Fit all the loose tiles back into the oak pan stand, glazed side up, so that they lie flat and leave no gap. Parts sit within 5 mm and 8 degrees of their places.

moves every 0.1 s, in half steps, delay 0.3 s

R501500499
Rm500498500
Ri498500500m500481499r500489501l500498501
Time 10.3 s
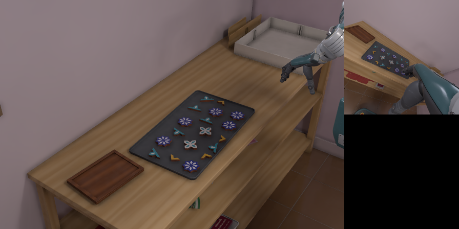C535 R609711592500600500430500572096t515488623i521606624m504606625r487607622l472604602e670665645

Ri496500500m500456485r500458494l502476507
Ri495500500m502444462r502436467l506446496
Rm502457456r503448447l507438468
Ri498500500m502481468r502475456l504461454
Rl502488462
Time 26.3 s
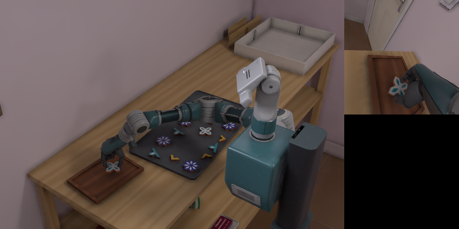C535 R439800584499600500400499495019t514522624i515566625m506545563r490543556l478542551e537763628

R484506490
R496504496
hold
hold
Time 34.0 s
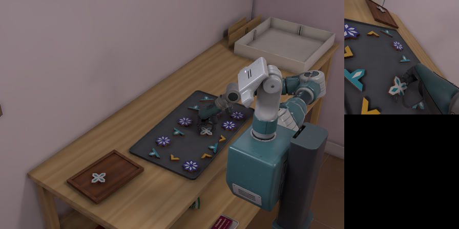C535 R538810656499600501400499508019t515521624i515567625m506544573r490541565l479539559e640741640

R487462487m500500497l500500498
R465454473500498500500m500500497r500500497l500500498
R435460454500496500500
R410476437500496500500m500500497r500501497l500501498e429540536
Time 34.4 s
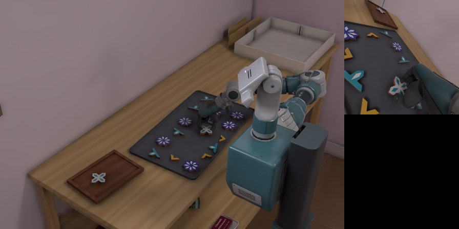C535 R537806655499600501400499509018t515522624i515567625m506544569r490541562l479540556e640741639

R396488426500496500500e407548539
R391494425500496500500m500500497r500501497l500501498
R393498423500496500500
R393498423500496500500
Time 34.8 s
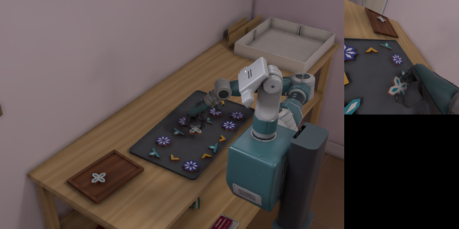C535 R519800644499600500400499506018t515522624i515567625m507544566r490541559l478541553e626749647

R393498423501494501500m500501498r500501499l500501499
R394498425501494501500
R396498423
R394498422500496500500e376516480
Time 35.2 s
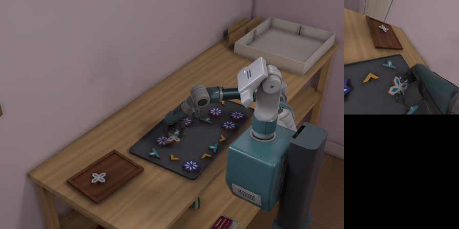C535 R495800629499600500400499502018t515522624i515567625m507544564r490542557l478541552e599760651

R393498423500494500500
R391496425
R394500425500496503500
R394502425500496503500
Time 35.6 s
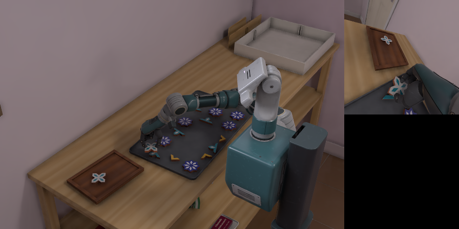C535 R472800613499600500400499499018t515522624i515567625m507545562r490543556l478542551e571764647

R404506432501496501500
R421512443501496501500e427498449
R448516462500498503500e455502463
R472518480e477506477
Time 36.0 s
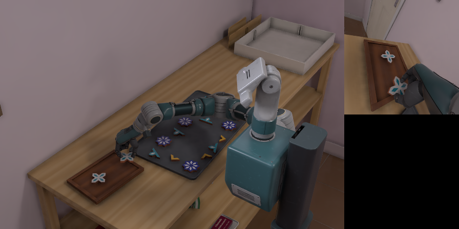C535 R449801598499600500400499496018t515522624i515567625m507545562r490543556l478542551e547765635

R489514491
R496506496
hold
R501500499
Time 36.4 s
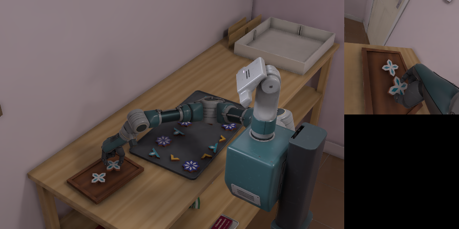C535 R441804592499600500400499495018t515522624i515567625m507545562r490543556l478542551e540766629

hold
hold
R499510499
R496522499500502497500t502512497i501489497
R497520497
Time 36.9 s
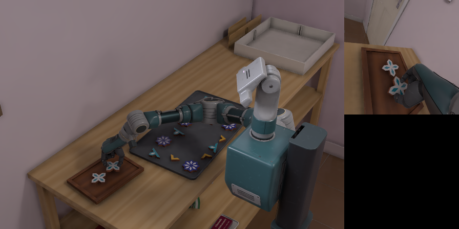C535 R441805593498600500400498495018t515522624i515567625m507545562r490543556l478542551e540766629

R500510497
hold
R501500499t501510498i501491498r500501499
Rt501506499i501494499m500500501r500501500
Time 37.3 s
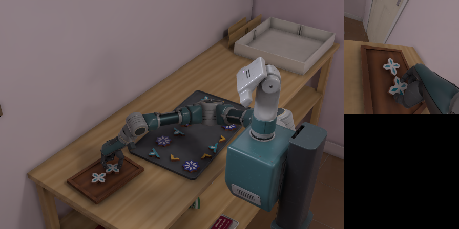C535 R440808593500600500400500496018t516522624i515567625m507545562r490543556l478542551e540767628

Rt500505499i501495499m500500502r500500501l501499501
Rm500499503r500499502l501499502
R500500497500496500500m500499503r500499502
R500498497499494501500r500499502
hold
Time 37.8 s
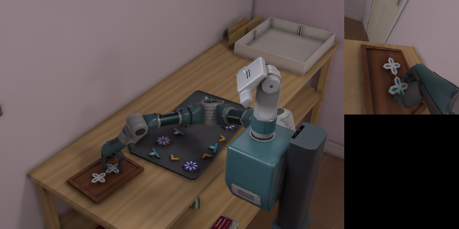C535 R440808593499600500400499496019t516522624i515568625m507545564r490543557l478542552e540767628

R500498497500498500500
hold
hold
Rt500504499i501496499l500500501
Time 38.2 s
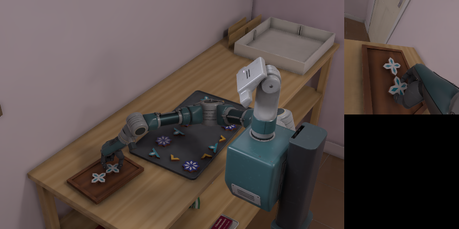C535 R440808593499600499400499493019t516522624i515568625m507544566r490542559l479541553e540768629

Rt500501500i500499500l500500501
Rt500499500i500501500l500500499
Rt500499500i500501500l500500499
Rt500498500i500502500
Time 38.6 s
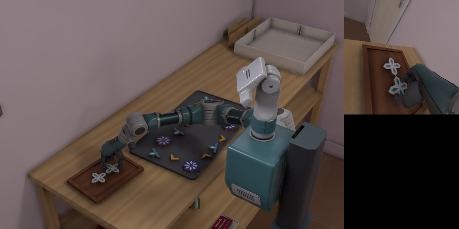C535 R440808593499600499400499492019t516521624i515568625m507544566r490542559l478541554e540767629

Rt500497500i500503500
Rt500495500i500507500m500500501r500500501l500500501
Rt500496500m500500504r500499503
Rt500499500m500500506r500498503l501497503
Rt499501500m500500506r500498503l501498503
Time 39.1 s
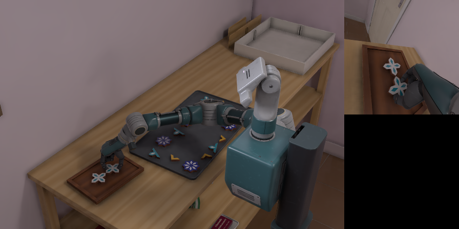C535 R440808593499600499400499492022t516519624i515570626m507544566r490542559l478541553e540767629

Rr500499503l501499503
R503486497m500500502l500500502
R507474499r500500502l500500502
R525464506m500500501l500500502
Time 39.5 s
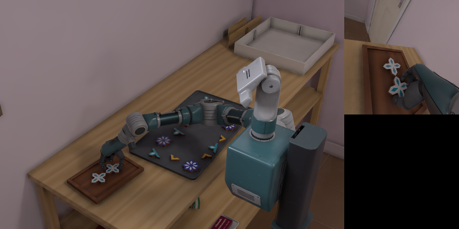C535 R440808593499600499400499492028t515517624i515576625m507544572r490540563l479539556e540767629

R549466516r500501501
R578474527r500501501l500500502
R597486533l500500501
R607496534e590496554
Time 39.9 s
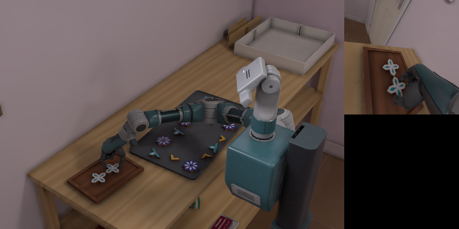C535 R444802594499600499400499493027t515517624i515576625m506544574r490539565l479539558e544765633

R607500534
R606500533501502499500
R606500533
R607504534
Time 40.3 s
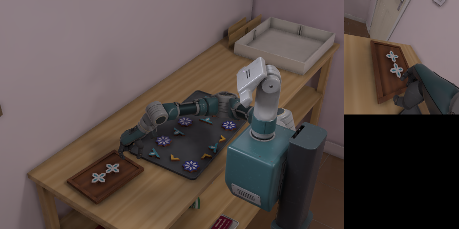C535 R465800601498600499400498493027t515517624i515576625m506544574r490540566l479539560e564765644

R605508534
R586514527
R565520520500500500500
R540520511
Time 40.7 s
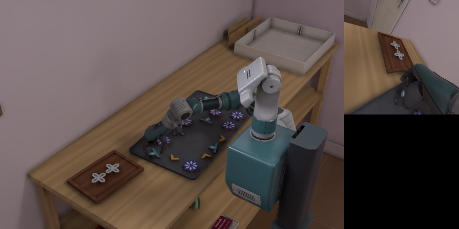C535 R488800609498600500400498494027t515517624i515576625m506544574r490540566l479539560e587764650

R521518504
hold
hold
R500500497
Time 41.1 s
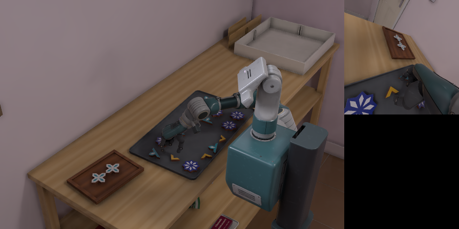C535 R500804613498600500400498494027t515517624i515576625m506544574r490540566l479539560e599763650

hold
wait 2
R500516497t500505500i500494500
R499530499t500510500i500490500
R500528497t500504500i500496499
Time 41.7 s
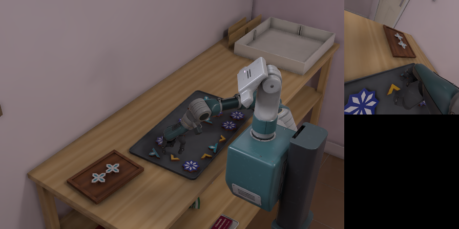C535 R500805613498600500400498494027t515517624i515576625m506544574r490540566l479539560e600763650

R500516497t500499500i500498500
Rt500502500i500497500
Ri500497500
Ri500497500
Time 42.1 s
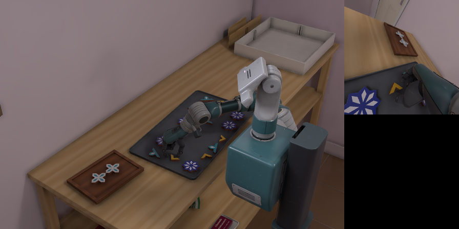C535 R500810613498600500400498494017t515524624i515569625m507544574r490540566l479539560e600765649

Rt500501500
Rt500504499i500495499m500500499r500500499l500500499
Rt501508498i501490497m500500497r500500497l501500497
R501500499t501510498i501489497
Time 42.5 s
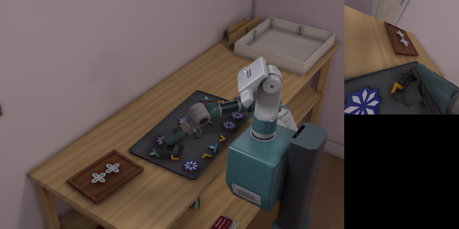C535 R500811613498600500400498494014t515526624i515567625m507544574r490540566l479539560e600765649

Ri501492498m500500497r500500497l501501497
R500500497t499498502i499503503m500500503r500500503l500500502
Rt499494502i499507503
Rt500501500i500501500m500500502r500500502l500500502
Rt500509498i501491497m500500497r500500497l500501498
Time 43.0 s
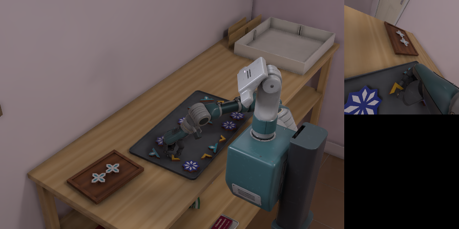C535 R501811613498600500400498494001t516534622i516557623m507544571r490540563l479539556e600765649

R501498499t501512497i502488496l501500497
R500486497i501492498m500500497l501500497
R497470494m500500497r500500497l500500498
R482458482500494500500m500500497l500500498
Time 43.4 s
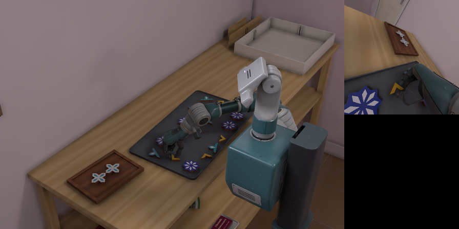C535 R500811613498600500400498494000t516535623i516557624m507544572r491540564l479540558e600765649

R462454467501488499500i501493498m500500497r499500497l500500498e446490505
R435464449501480499500m500500497r499500497l500501498e412496500
R415478432500474500500e393506488
R406490425500472500500t501508498m500500497r500501498l500501498e386512478
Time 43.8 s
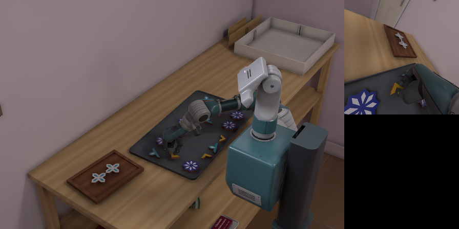C535 R498804611498600500400498491000t515536623i516556624m507544568r491540561l479540555e594764650

R407496426501472501500e387508468
R408500425501472501500
R408498425500472503500i501492498m500501498r500501499l500501499
R408500425499472501500
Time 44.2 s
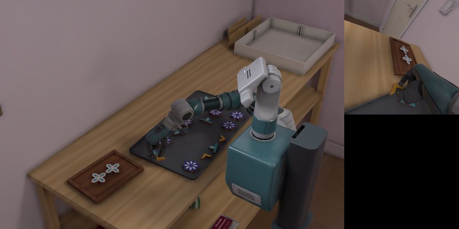C535 R479800597499600500404499472000t515536623i516556624m507544565r490540558l478541552e569765646

R407498426499472501500
R406498425500472503500t501509498i502491497r500501499
R406500425501472501500
R407502426501472501500
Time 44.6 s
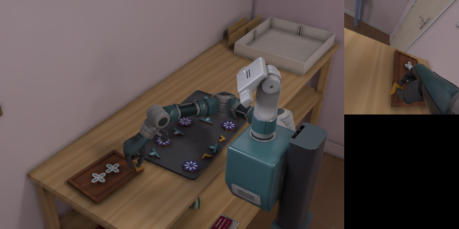C535 R459800582499600499412499452000t515536623i516556625m507545563r490541557l478542551e546765634

R411504428500472503500t501510497i501490496r500501499e417480405
R425510439499478501500e432472415
R442516453499484501500e448470428
R465520473500490503500e469480452
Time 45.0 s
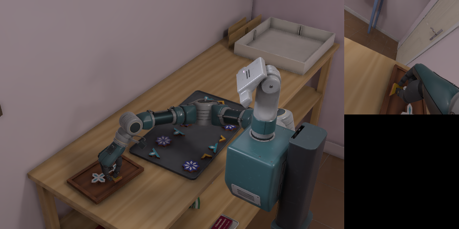C535 R438801566500600499424499434000t515536624i517556625m507545563r490542556l478542551e526762616

R483516489500494503500e486492474
R494508497
R501502499
hold
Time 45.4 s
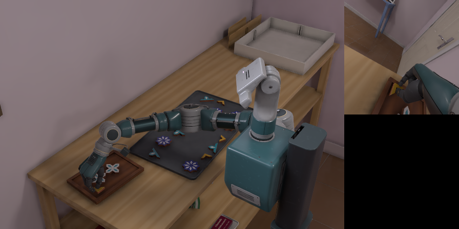C535 R427804558499600499432499426000t515536624i516556625m507545563r490543556l478542551e518757605

hold
hold
hold
hold
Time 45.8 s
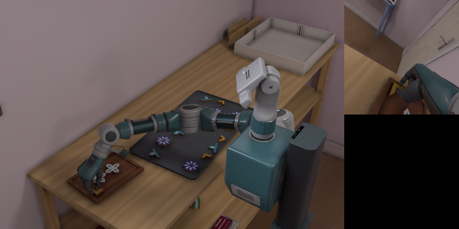C535 R426805558499600499433498426000t515536624i516556625m507545563r490543556l478542551e518758605

R501500501
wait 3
R501502499501504501500
R501508499501508501500e501496504
R501508499e500492503
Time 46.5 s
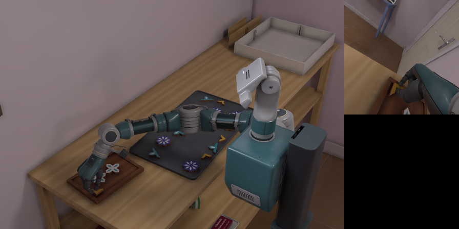C535 R426805558499600499433498426000t515536624i516556625m507545563r490543556l478542551e518758605

R500506500e494490497
hold
hold
R503498500500500500500
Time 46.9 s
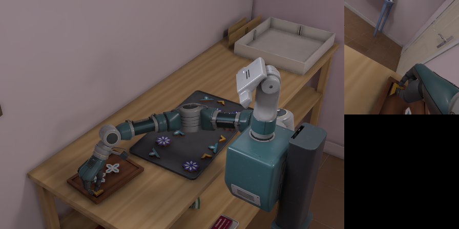C535 R426806558498600499430498428000t515536624i516556625m507545563r490543556l478542551e519757606

hold
R501500499
hold
Rt501505499i501495499
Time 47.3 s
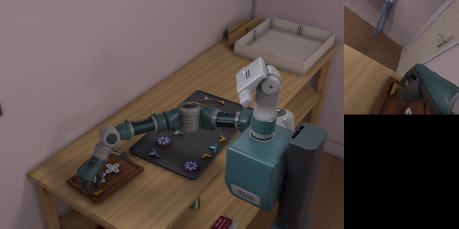C535 R426807558498600499430498428000t515536624i516556625m507545563r490543556l478542551e519756605

Rt500499500i500499500
Ri500501500
Rt500499500i500502500
Rt500499500i499503500
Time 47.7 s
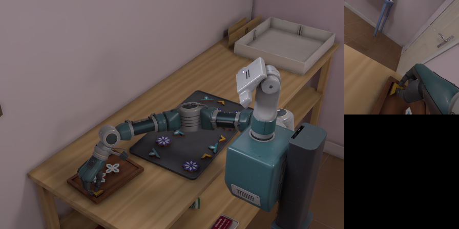C535 R426807558498600499430498428000t515535624i516556625m507545563r490543556l478542551e518756605

Rt500498500i499503500
Rt500494500i499508500m500499504r500499504l501498502
Rr500499503l501497503
Rm499499508r500498507l500498505
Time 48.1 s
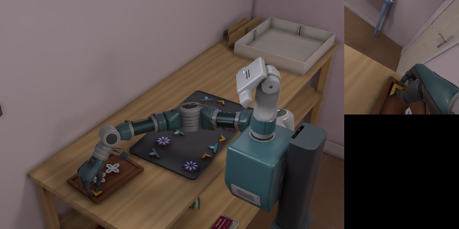C535 R426807558498600499430498428003t515534624i516558625m507545563r490543556l478542551e518756605

Rm499500505r500499504l500499504
Rm499501504
Rm500500502r500500502l501500502
Rm500500502
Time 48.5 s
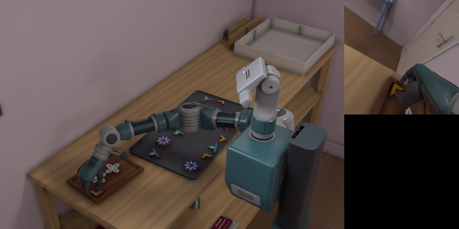C535 R426807558498600499430498428011t515528624i515566625m506543569r490541561l478539555e518756605

Rm500500502r500500502l500500502
Rm500500502r500500502l500500502
R500498497m500500502
R496498493
R499496487r500499501
R506498480
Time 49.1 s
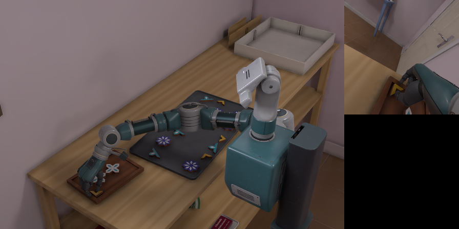C535 R426807558498600499430498428012t515528624i515566625m506543573r490541565l479539559e518756605

R509498483
hold
hold
R501500499
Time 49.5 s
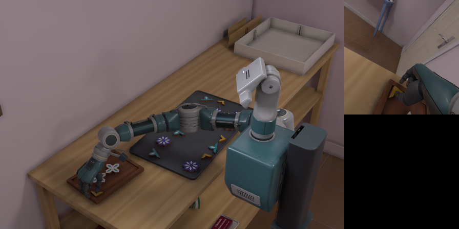C535 R426807555498600499430498428012t515528624i515566625m506543574r490540566l479539559e518756604

hold
R503492497
R503476500
R517468509
R545470523500498500500
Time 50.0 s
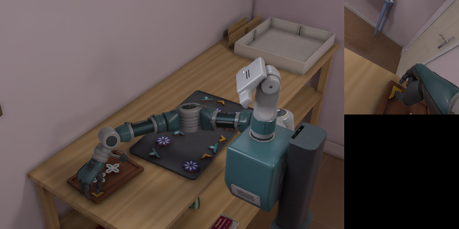C535 R426806555498600499430498428012t515528624i515566625m506543574r490540566l479539559e518756604

R575478538500496500500e545492582
R597486553500494500500e566498598
R610494560499492499500e577502598
R613498560500492497500
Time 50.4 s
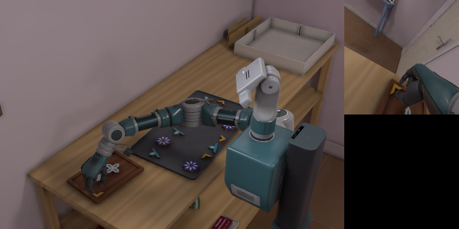C535 R434800559498600499431498427012t515528624i515566625m506543574r490540566l479539559e523753615

R611500558500494497500
R611502558500494497500
R611502558500492497500
R611500558499492499500e606498558
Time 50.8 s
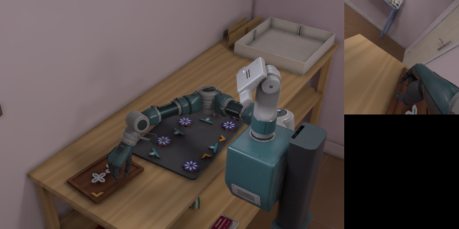C535 R458799572498600499435498424012t515528624i515566625m506543574r490540566l479539559e542754635

R611500558500492500500
R611500558501494499500
R610502557500494497500
R610502557500492497500
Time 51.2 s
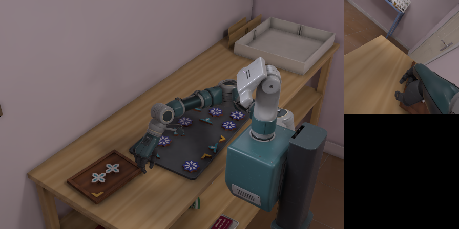C535 R479800583498600499438498421012t515528624i515566625m506543574r490540566l479539559e559754645

R611500558500492497500e627486515
R611500558500492497500e629480505
R610502560501492499500e633478495
R610504560501494499500
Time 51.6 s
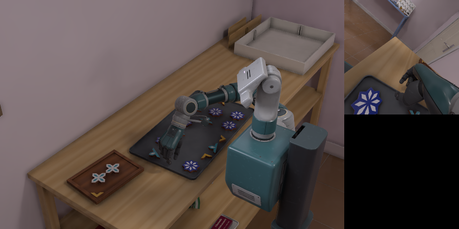C535 R506800597498600499443498418012t515528624i515566625m506543574r490540566l479539559e592753653

R600510553499494499500
R580516541499494499500
R554520528
R530522516
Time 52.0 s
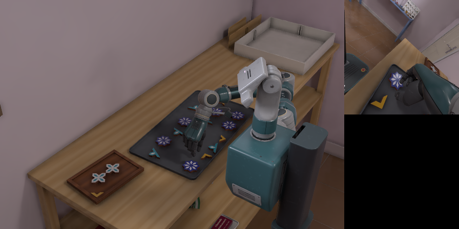C535 R530801609498600499447498415012t515528624i515566625m506543574r490540566l479539559e619748649

R514516506
hold
R501500499
hold
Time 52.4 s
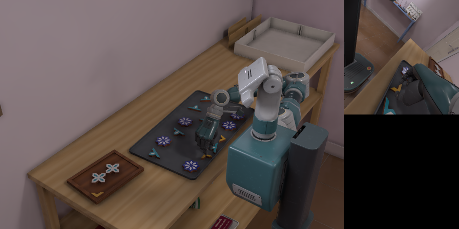C535 R538805614499600498448498415012t515528624i515566625m506543574r490540566l479539559e627747646

hold
R501516499501498499500
R501532499
R501530499500498500500
R500516497
hold
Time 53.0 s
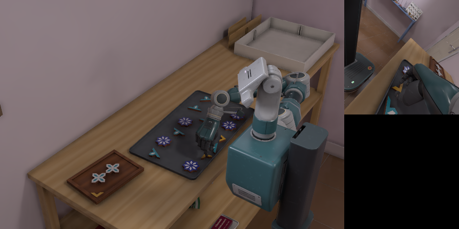C535 R538807614500600499449499414012t515528624i515566625m506543574r490540566l479539559e627748646

hold
hold
hold
hold
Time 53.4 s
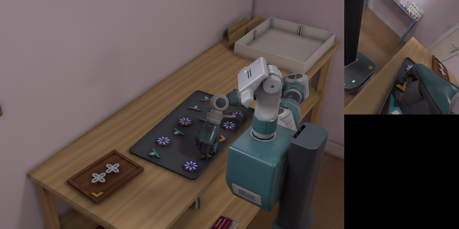C535 R538810614500600499449499414012t515528624i515566625m506543574r490540566l479539559e626748646

R499500496
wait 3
Rt500505500i500496500
hold
Rt500505500
Rt500505500i500496500
Rt500504500i500496500
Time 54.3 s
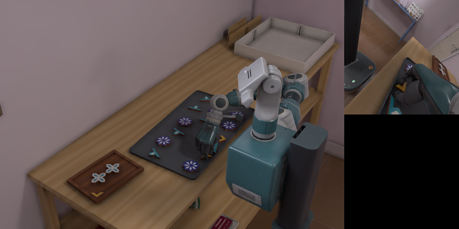C535 R538810614500600499449499414010t515529624i515564625m506543574r490540566l479539559e626748647

Rt500505500
Rt500505500i501496500
Rt500505500i501496500
Rt500501499i500497500
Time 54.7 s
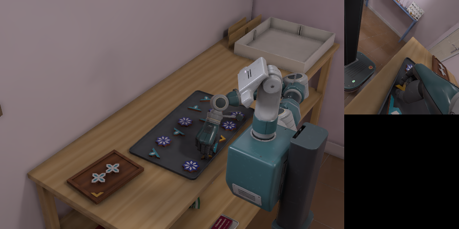C535 R538810614500600499449499414002t515534625i516560625m506544574r490540566l479539559e626748647

Rt500505498i500496499
Rt501509497i501492497m500500497r500500498l500501498
Rt501513496i502490496r500500497l501500497
R501492496m500500497
